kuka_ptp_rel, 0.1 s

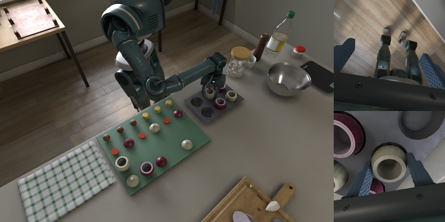R joints 63 35 -68 94 -111 97 -50, 482 -162 952, -1 0 -100, -97 -23 1, 56. L joints 126 43 -96 108 120 -99 66, 380 163 1230, 0 0 -100, 0 -100 0, 110. Torso joints 468. Base. Camera 556 -894 1748, -23 54 -81, 92 39 0

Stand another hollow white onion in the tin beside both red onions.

R: PTP_REL {A1 0.01, A2 -0.05, A3 -0.01, A4 -0.14, A5 0.01, A6 -0.03, A7 -0.08}
R: GRIP(54.0)
L: PTP_REL {A1 -0.05, A2 -0.06, A3 -0.03, A4 -0.12, A5 -0.03, A6 0.00, A7 -0.07}
